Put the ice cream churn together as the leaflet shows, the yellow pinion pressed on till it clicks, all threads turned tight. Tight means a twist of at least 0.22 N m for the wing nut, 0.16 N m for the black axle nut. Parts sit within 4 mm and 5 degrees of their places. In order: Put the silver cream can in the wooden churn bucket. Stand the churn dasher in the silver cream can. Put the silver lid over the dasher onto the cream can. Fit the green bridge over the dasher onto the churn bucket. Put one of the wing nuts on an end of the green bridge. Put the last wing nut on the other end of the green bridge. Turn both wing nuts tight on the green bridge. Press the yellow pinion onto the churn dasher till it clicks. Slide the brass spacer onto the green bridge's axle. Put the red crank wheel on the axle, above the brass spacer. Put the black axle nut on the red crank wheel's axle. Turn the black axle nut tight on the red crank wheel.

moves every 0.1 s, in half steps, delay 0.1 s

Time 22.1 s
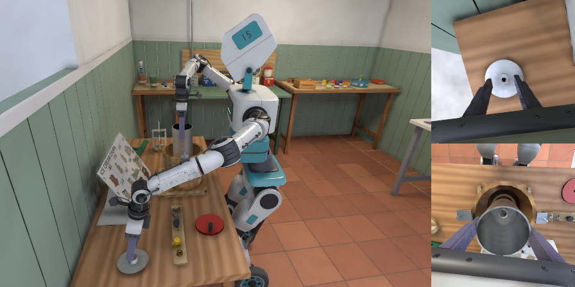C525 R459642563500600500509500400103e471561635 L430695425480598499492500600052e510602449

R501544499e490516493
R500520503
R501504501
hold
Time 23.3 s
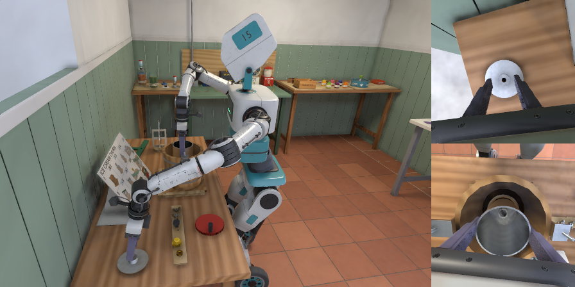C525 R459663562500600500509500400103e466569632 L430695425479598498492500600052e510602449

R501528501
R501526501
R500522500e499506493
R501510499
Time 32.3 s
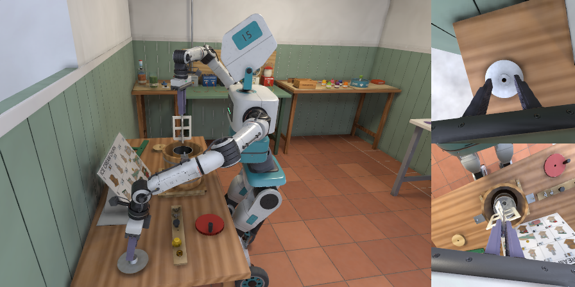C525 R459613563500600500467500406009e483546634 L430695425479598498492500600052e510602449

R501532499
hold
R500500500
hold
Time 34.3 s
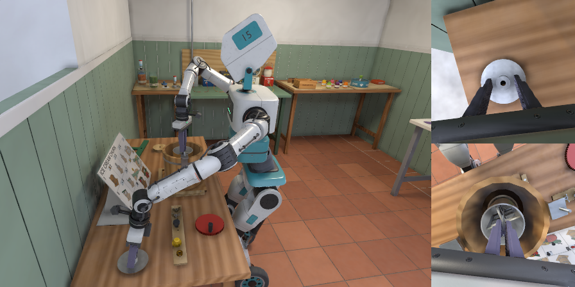C525 R459660562500600500467500406009e471561630 L429704425479598498492500600052e508607450

hold
R500500500500500500540 L500500500500498500460
R500500500500500500540 L500500500500498500460
R500500500500500500540 L500500500500500500460
R500500500500500500540
R500500500500500500521 L500500500500500500460
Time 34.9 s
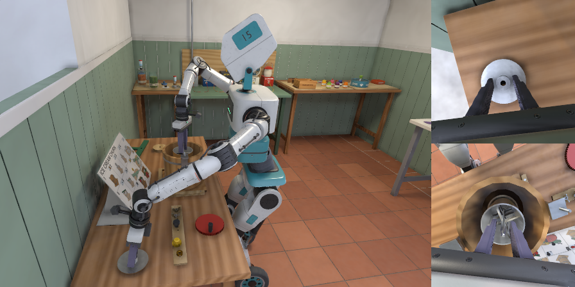C525 R459660562500600500467500406041e471561630 L429704425479598498491500600035e508607450

L500500500500500500471
hold
hold
R500490500500500503500 L500492500
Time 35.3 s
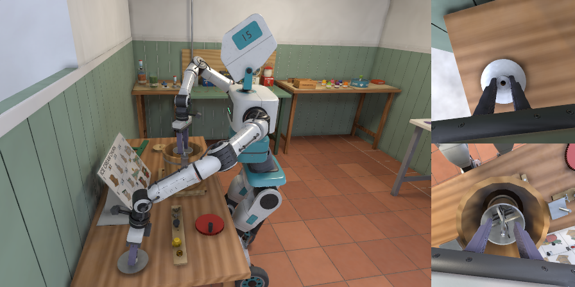C525 R459660562500600500467500406052e471561630 L429704425479598498491500600029e508607450

R499474501500498503500 L501476501
R497450503500498503500 L499454513500502500500
R494428506503496506500 L496432535500504500500
R487412513503494508500 L490422558500506500500
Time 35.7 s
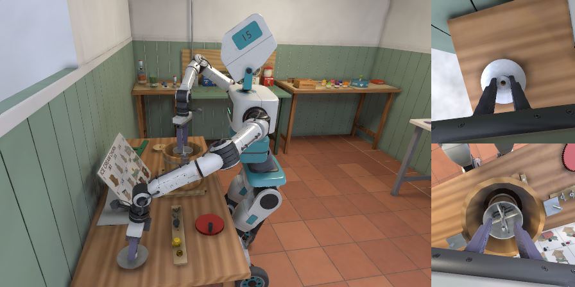C525 R458649563497600501469500405052e474556632 L429695429479598498493500600029e511602448

R480402520503494508500e530460524 L488426575500508500500e514458494
R468406533503494508500e530464530 L488432586500510500500e507460499
R452420548504494510500 L491438592501510499500e504468501
R439446561504494510500 L493442595501508499500e499472504
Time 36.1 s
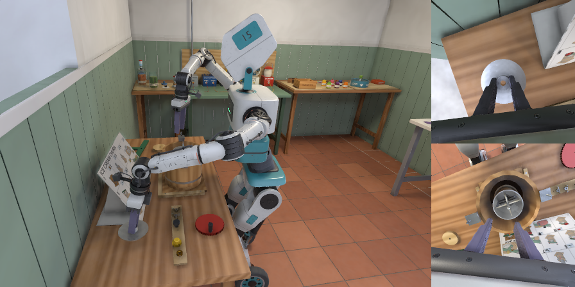C525 R453631568491600502473499404052e479550637 L427681444479598499498501600029e513595448

R430476571504494510500 L493446598503508500500e494476506
R424504577501494510500 L496448598501508501500e493476507
R425522578501494510500 L500450599500510500500e486474511
R428536575504494510500 L505452600501510499500e485476513
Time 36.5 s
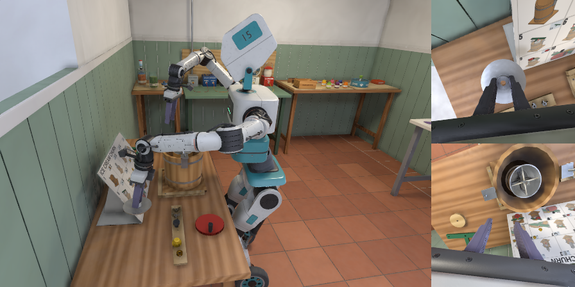C525 R437627584483599503477499403052e480550648 L426669466479598500505501600029e513590449

R430544571503494511500 L509454602501508499500e482474516
R431550567503494511500 L513456600501508499500e483472517
R434554567503494511500 L516456600500508500500e480472520
R434556567503494511500 L519460600500508500500e479472521
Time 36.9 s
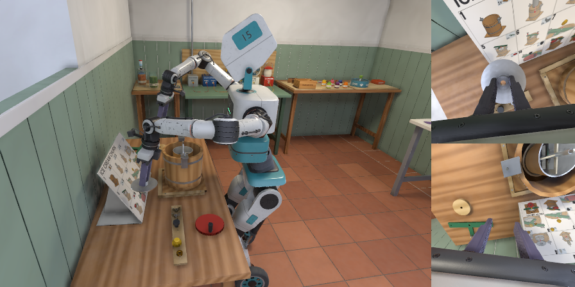C525 R420639602475597504483500402052e477558660 L429658491479598502512501599029e508582453

R435558565503494511500 L523462602503510500500e480470523
R437560564501494513500e486552542 L527462600503510500500
R438562563500494511500e485562544 L532462599501508499500
R437564561500494511500e486568542 L536464600501508499500
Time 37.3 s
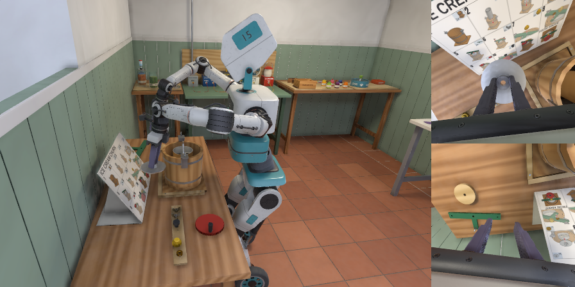C525 R407651614468595504487500401052e475565666 L434650510479598504518500598029e504577457

R437564561503494511500e489562534 L537466599501508499500
R439564561503494511500e493550524 L539468597500510500500
R439564561500494511500e494554523 L544470597500510500500
R438564563500494511500e496562524 L547472597501508499500
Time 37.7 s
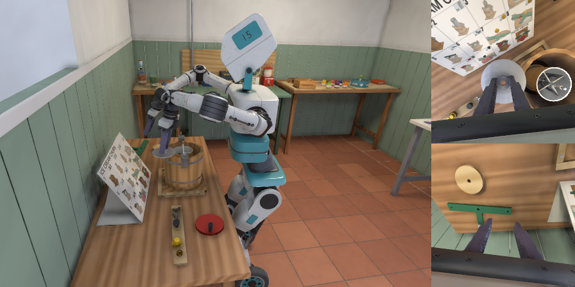C525 R393665628461592504492500400052e472578674 L442643532479598504524501597029e499569466

R437562561501494513500 L547472597501508499500
R438562560501494513500 L549476593501510499500
R438562560500494511500 L549480587501508501500
R437558561500494511500 L540488573501506501500
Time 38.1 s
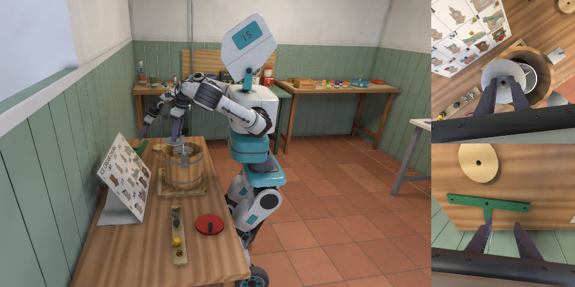C525 R380680642453588502497501400052e471591677 L453638553480598506530501595029e493563478

R438550560500494511500 L529500551501504499500
R448538550499496510500 L516504527
R462522533 L504502510
R477508517
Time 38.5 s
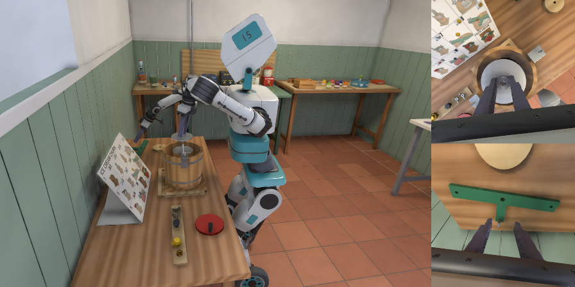C525 R368690654448585500500500400052e469602676 L458637563480598507532500595029e490560486

hold
R497500500
hold
hold
R501514499 L503510500e500496503
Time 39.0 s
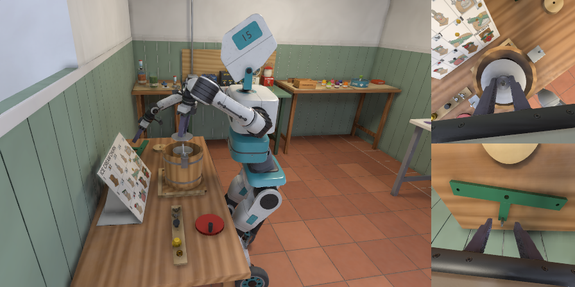C525 R366691655447585500500500400052e468605674 L458637563480598507532500595029e490560486

R503532500 L506522500e499498504
R501552501501500501500 L503528500
R499562501 L500528500
R500554500 L500526500
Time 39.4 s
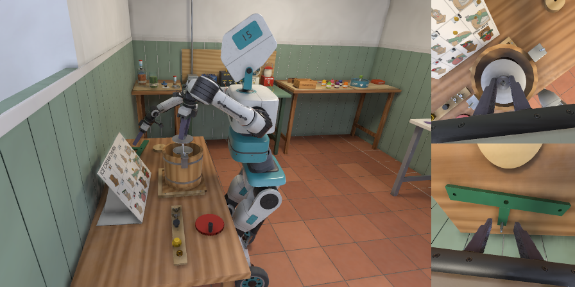C525 R366699655447585500500500400052e468611671 L459642563480598507532500595029e489561487

R500538500 L500522500
R500518500 L500512500
hold
hold
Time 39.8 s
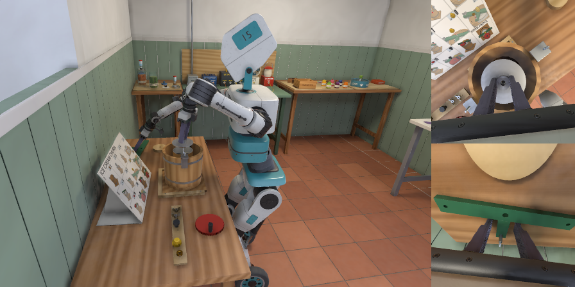C525 R366706656447585500500500400052e467614670 L459646563480598507532500595029e488562487

hold
L500520500
L500542500
L500550500
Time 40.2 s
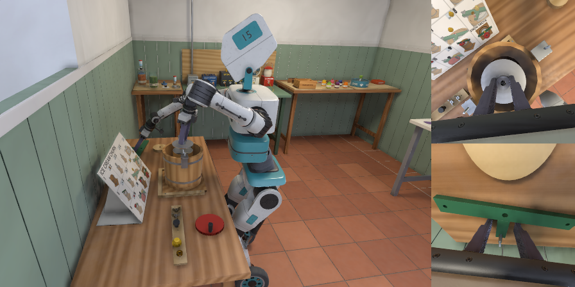C525 R366706655447585500500500400052e467614670 L459651563480598507532500595029e486564487

L500546500
L500526500
L501508499
hold
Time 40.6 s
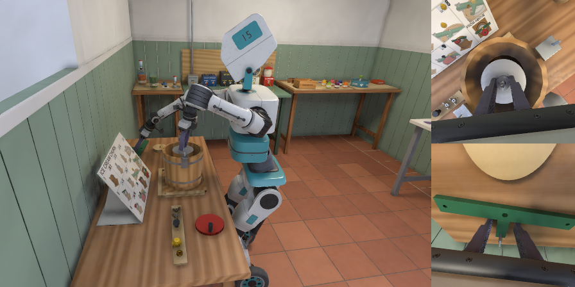C525 R366706655447584500500500400052e467614670 L459657563480598507532500595029e484566488

hold
R500500500500500500460 L500504500500500500510
R500500500500500500460 L500504500500500500509
R500500500500500500460
R500500500500500500461
hold
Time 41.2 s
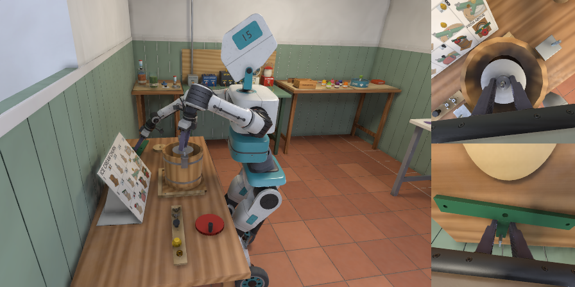C525 R366706655446584500500500400027e467614670 L459657563481598507532500595039e484567488

L500498500
R500492500 L500490500e506488503
R500476500500502500500 L500478500
R500450500500510500500 L500458500
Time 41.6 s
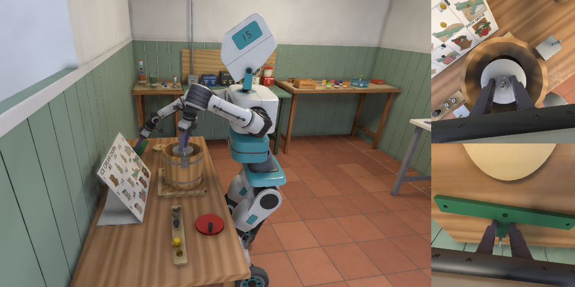C525 R366706655447585500500501400027e467614670 L459656563481598507532500595038e485566488

R501430501500522500500 L500436497
R508420500499532499500 L500428483499496499500
R514420500499536499500 L501436456497490497500
R518424496500538500500e501456501 L500450429499486496500e542488446
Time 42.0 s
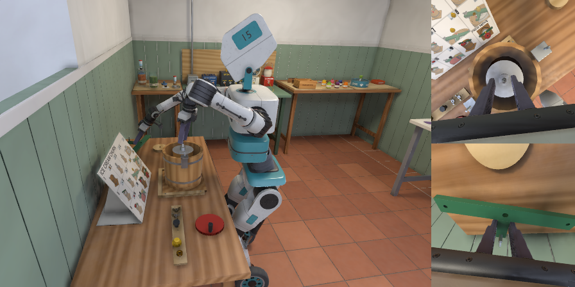C525 R367693656448585508485500401027e467604671 L458644561481598506531500595038e489561486

R523428491500538500500 L501466408500482494500e549500433
R525428489500538500500 L501486397499478493500e548514429
R531430486500536500500 L501502394497478494500e546522430
R537434483500538500500 L499516395497480494500e545528435
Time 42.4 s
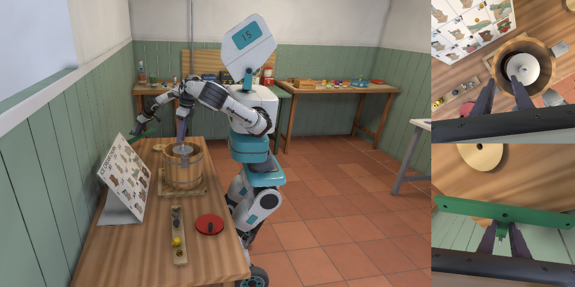C525 R372675654453585525454501411027e467592670 L458636540484599503516500599038e502563468

R541438481500538500500 L500528398499480493500e544536442
R545442477500538500500 L501542402499480493500e541540447
R549444476499538499500 L501554408497478494500
R552446473499538499500 L501566419497478494500
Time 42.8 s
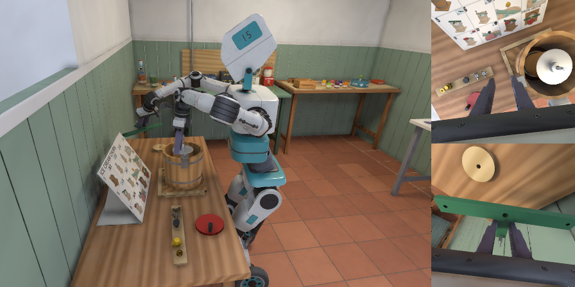C525 R382662650462584538430500429027e467584666 L458644518489599501501499600038e511572455

R554452471500538500500 L501576428500480494500
R555456467500538500500 L500584438500480494500
R559458466499538499500 L500592449500480494500
R559460466499538499500 L503596460500480494500
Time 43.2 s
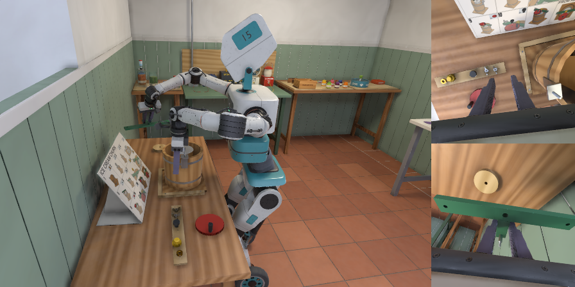C525 R392653645473584546414500449027e466580661 L459659504493600500487500599038e514580450

R559462463499538499500e498474465 L501598470500478494500
R561466462500538500500e501472462 L501598479501480496500e484544496
R562468460500538500500e500478466 L503594486501482496500e486554497
R562472457499538499500e498486467 L501578493501486499500e487544501
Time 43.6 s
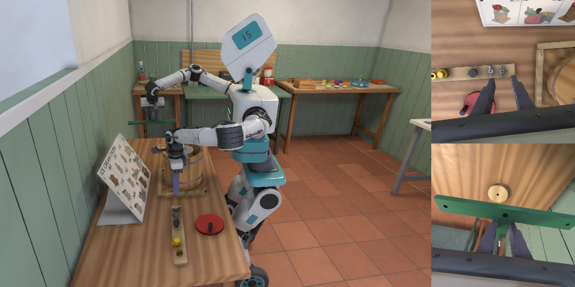C525 R407644636489584552402500480027e466573653 L459683497499600500470500595038e512592449

R561472456499538499500 L500554497500492500500
R562474454500536500500 L500530500500496500500
R562476452500536500500e501484467 L500510500
R561480450499538499500e505478463
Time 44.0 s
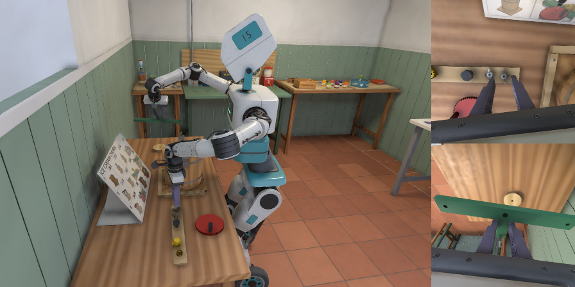C525 R419639627503585553400500505027e466571648 L459694496500600500464500593038e510596449

R561480450499538499500e510474462
R559482449500538500500e507482467
R556484446500538500500e503490472
R556488443500538500500e503496475
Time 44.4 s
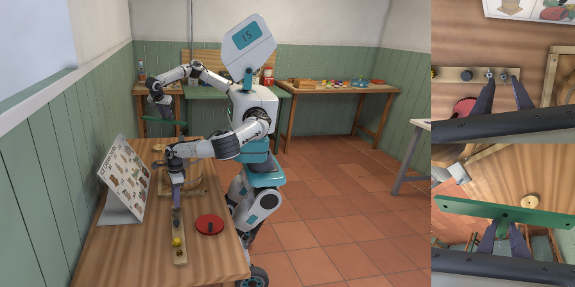C525 R434634615520585549407500537027e468566638 L459694496500600500464500593038e510596449

R556488443500538500500e503496477
R553490440500538500500e503496477
R552492439500538500500
R551496438500538500500
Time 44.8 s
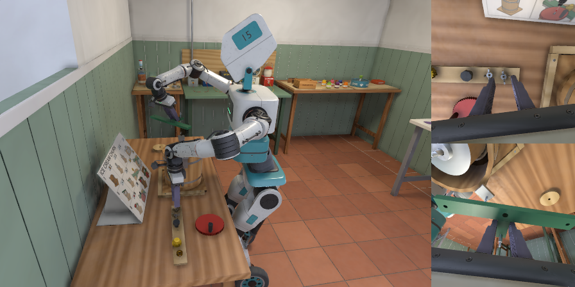C525 R446632602534585541422500563027e468566633 L459694496500600500464500593038e510596449

R548496435500538500500
R545498432500538500500
R542502432500536500500
R541506431497536500500
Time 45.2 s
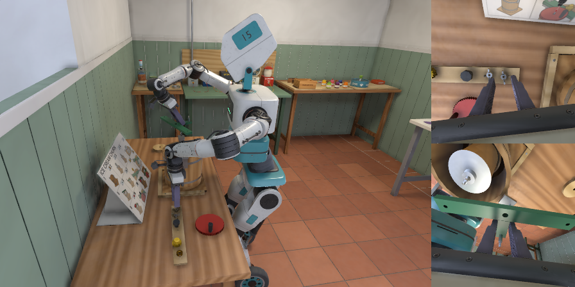C525 R457632588544584530444500583027e468566628 L459694496500600500464500593038e510596449

R538508431497538500500
R534510432500538500500e504498482
R532514433500536500500e503500480
R525518443500528500500e499508487
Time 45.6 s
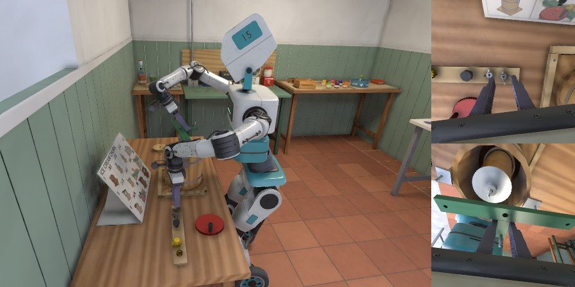C525 R464634574551584518466501594027e469566626 L459694496500600500464500593038e510596449

R517520460500516500500e496514490
R508514477500508500500
hold
hold
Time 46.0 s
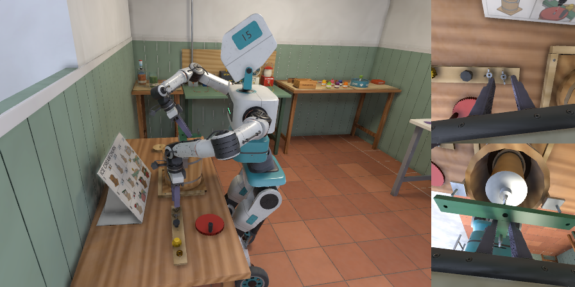C525 R468639565553584510481500598027e468569623 L459694496500600500464500593038e510596449

hold
hold
R500498500 L500500500500500500486
hold
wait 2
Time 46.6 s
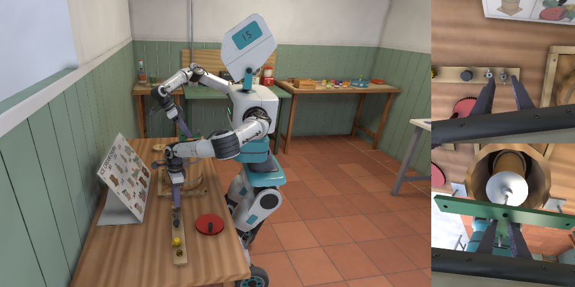C525 R468639565553584510480501598027e468569623 L459694496500600500464500593038e510596449

hold
hold
R500500500 L500504500
R499514499 L501520501
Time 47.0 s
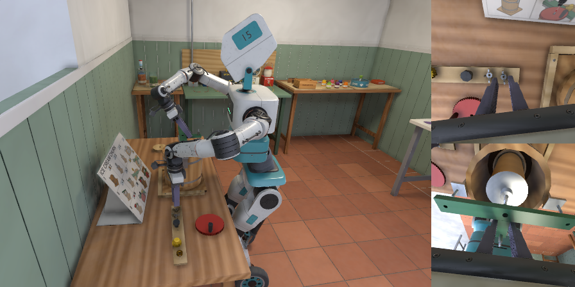C525 R468639565553584510480501598027e468569623 L459694496500600500464500593024e510596449

R499530499 L501536501
R499536499 L501544501
R500536500 L500542500
R500534500 L500526500
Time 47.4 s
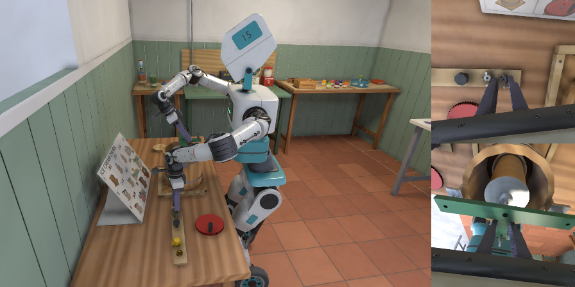C525 R468647564553584510480501598027e467572622 L459703496500600500464500593024e507599451

R500528500500500503500
R499522501501500501500
R500514503
hold
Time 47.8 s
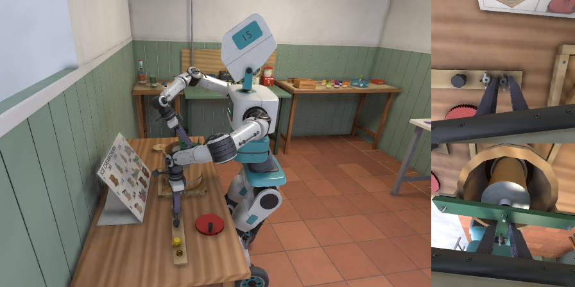C525 R468651564553584510480500598027e466574622 L459704496500600500464500593024e507600451

hold
hold
hold
R500500500500500500516 L500500500500502500476
hold
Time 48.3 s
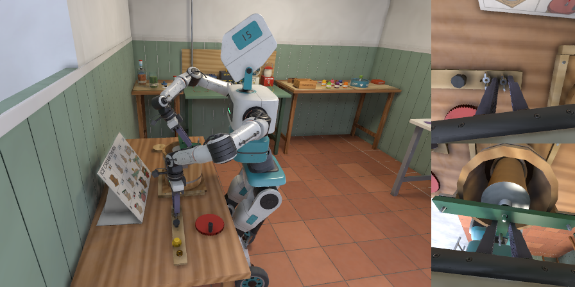C525 R468651565552585510480500598027e466574622 L459704496500600500464500593024e507600451

hold
hold
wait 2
R500492500 L500492500
R500478500 L500478500
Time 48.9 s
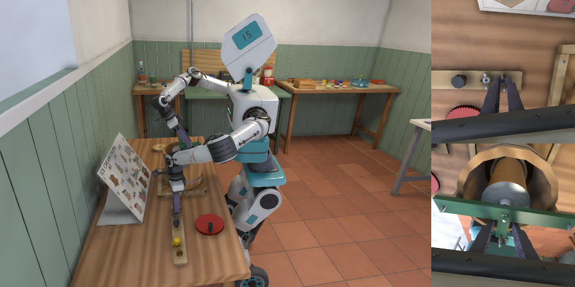C525 R468651565552585510480500598043e466574622 L459704496500600500465500594014e507600451

R497466508499500501500 L500454503
R490456527497500506500 L499426504e514470494
R480456551499500510500 L499406507e518462493
R471464575499500513500 L501398513e514464497
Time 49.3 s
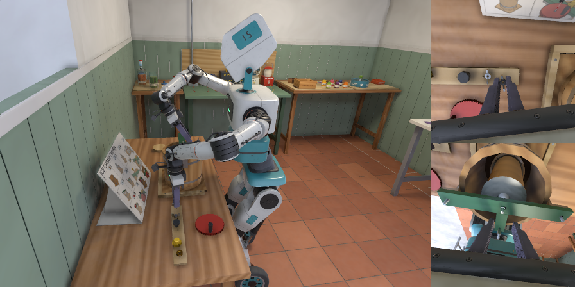C525 R467642569550586509480501598043e468567629 L459691497499600500465500594014e511594449

R466474591497500514500 L500398520e506466503
R464482596497500517500 L499398527e497464508
R464488596497500517500 L497400537e489462514
R464492596497500517500 L497404545e482456521
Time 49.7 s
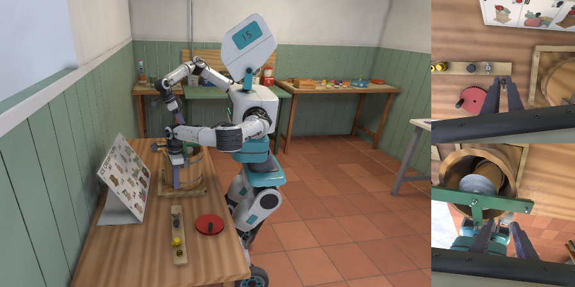C525 R459637588539592507481501598043e472560649 L459668502500600500465500594014e511586450

R462494598497500517500 L496410555
R462494598497500517500e534490579 L496416564
R464496596499500516500e537494573 L495426571
R464498596499498516500 L493432581
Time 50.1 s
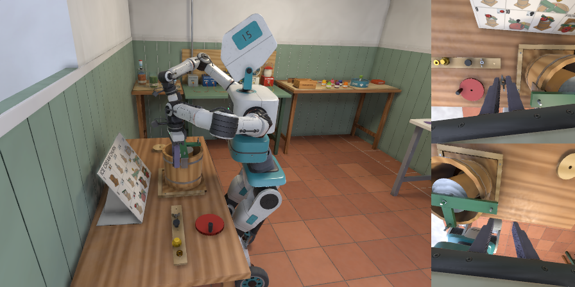C525 R451636610527596504481501598043e480559667 L458649514500600500465500594014e504576458

R462498598499498518500e536520578 L493442589
R462498598499500518500e534530579 L493450592
R462496598497500517500 L493460598
R464498596499500516500 L492468602
